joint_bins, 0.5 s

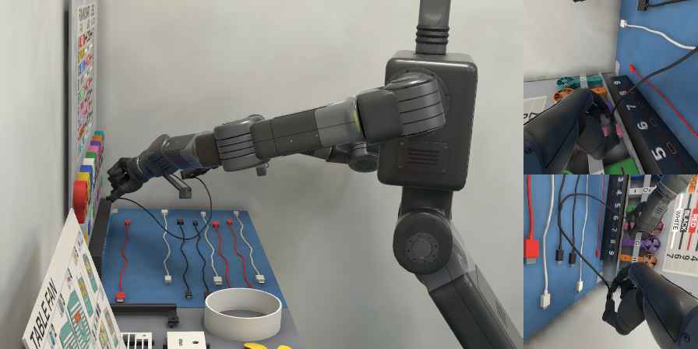R joints 27 43 -28 97 33 -44 -45, 592 -309 113, 65 -41 -64, 53 85 -1, 5, tips 16 33 106, 19 60 109, 6 45 62, -10 43 56, -22 42 51. L joints 73 -1 -93 43 36 -23 -12, 711 -52 102, 73 23 -65, -31 95 0, 2, tips 18 -35 106, 18 -59 108, 6 -45 62, -10 -43 56, -22 -42 51. Torso joints 340. Base. Camera -12 1591 601, 20 -95 -23, -97 -22 6

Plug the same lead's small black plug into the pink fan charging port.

134 126 124 121 135 130 121 0 127 122 133 126 134 134 128 128 127 128 128 127 128 128 127 128 127 128 126 131 130 126 0 128 128 128 128 128 128 128 128 128 128 128 128 128 128 128 128 128 128 128
